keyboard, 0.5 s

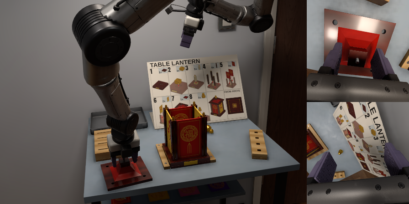R 121 224 1257, -29 94 18, 13 -14 98, 94. L -129 537 872, -9 95 30, 95 0 31, 57. Base. Camera 593, -2 36 93, 100 6 0

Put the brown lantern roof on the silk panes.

L> f1 x40
